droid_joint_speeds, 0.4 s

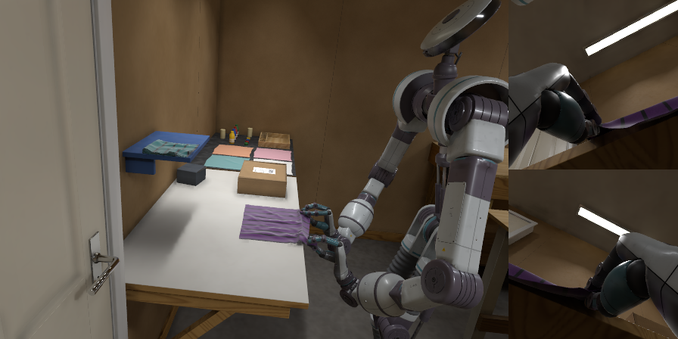R joints 10 36 -60 84 -133 -97 146, 428 -167 843, 96 13 27, -26 -4 96, 0, tips 20 47 153, 30 59 154, 5 61 154. L joints 18 32 -75 82 -128 -101 136, 422 84 841, 95 -13 27, 27 -4 -96, 0, tips 18 -53 153, 28 -65 155, 4 -64 156. Torso joints 556. Base. Camera 599 1290 1509, 5 -95 -32, -99 -7 7

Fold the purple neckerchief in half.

[-0.09, 0.17, 0.02, 0.38, 0.24, 0.37, -0.18, 1.00, 0.000, 0.000, 0.000, 0.000, 0.000, 0.000, 0.000, 0.000, 0.000, -0.05, 0.16, 0.02, 0.38, 0.24, 0.34, -0.17, 1.00, 0.000, 0.000, 0.000, 0.000, 0.000, 0.000, 0.000, 0.000, 0.000, 0.000, 0.000, 0.000, 0.000]
